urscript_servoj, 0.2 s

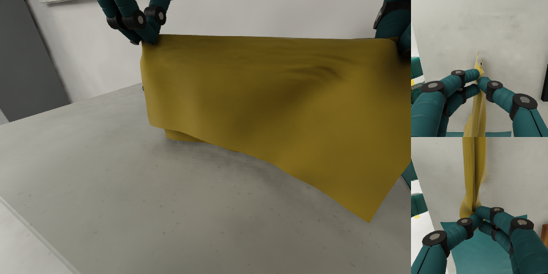R joints 116 45 -72 118 105 -89 101, 349 -15 153, -1 1 -100, 100 -5 -1, 0, tips 0 -5 145, 12 4 146, -12 5 146. L joints 145 82 -116 133 -67 71 65, 355 210 154, 1 0 -100, 100 -5 1, 0, tips 0 6 145, 12 -8 146, -12 -7 146. Torso joints 441. Base. Head 28 32. Camera 183 42 151, 75 40 -53, 47 -88 0
servoj([2.0203, 0.7917, -1.2564, 2.0624, 1.8376, -1.5511, 1.7680]) # right
rq_move(255) # right
set_thumb([0.000, -0.005, 0.145]) # right
set_index([0.012, 0.004, 0.146]) # right
set_middle([-0.012, 0.005, 0.146]) # right
servoj([2.5333, 1.4317, -2.0278, 2.3170, -1.1773, 1.2361, 1.1403]) # left
rq_move(255) # left
set_thumb([0.000, 0.006, 0.145]) # left
set_index([0.012, -0.008, 0.146]) # left
set_middle([-0.012, -0.007, 0.146]) # left
set_torso([0.441])
set_base([0.000, 0.000, 0.0000])
set_head([0.4896, 0.5574])

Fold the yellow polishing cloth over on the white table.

servoj([2.0192, 0.7923, -1.2574, 2.0637, 1.8360, -1.5515, 1.7675]) # right
set_thumb([0.000, 0.026, 0.123]) # right
set_index([0.012, -0.021, 0.131]) # right
set_middle([-0.012, -0.019, 0.132]) # right
servoj([2.5333, 1.4327, -2.0285, 2.3170, -1.1796, 1.2363, 1.1404]) # left
set_thumb([0.000, -0.026, 0.123]) # left
set_index([0.012, 0.017, 0.133]) # left
set_middle([-0.012, 0.019, 0.132]) # left
set_base([0.000, 0.000, 0.0001])
